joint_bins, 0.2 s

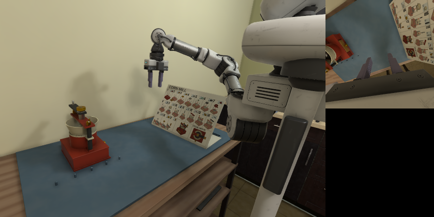R joints 56 117 -68 96 -60 106 64, 689 1 1224, 1 0 -100, -23 -97 0, 45. Torso joints 677. Base. Camera 99 575 1362, 64 -70 -30, -72 -69 7

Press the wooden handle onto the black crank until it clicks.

128 128 128 128 128 128 128 104 128 126 97 128
